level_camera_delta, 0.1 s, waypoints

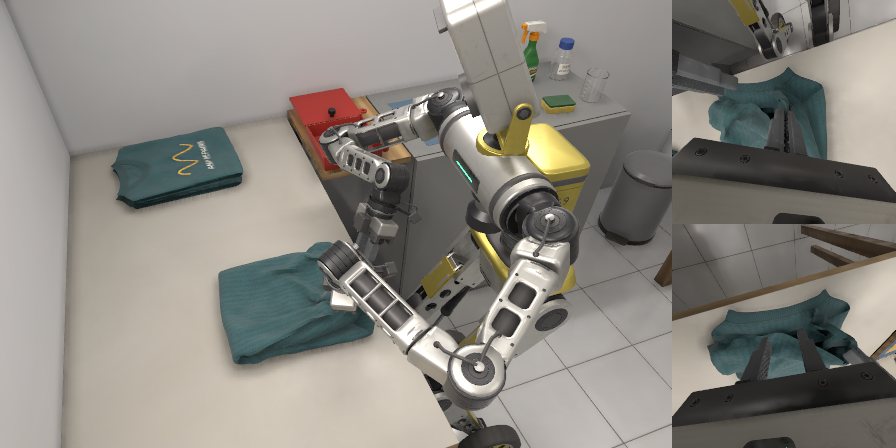R 53 892 841, -31 89 -34, 40 -20 -90, 38. L 28 872 716, 13 92 38, -13 39 -91, 3. Base. Camera 1748, -1 68 73, 100 1 0

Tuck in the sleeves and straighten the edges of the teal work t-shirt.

R504508486499496524500 L499501500500500500503 B500500500
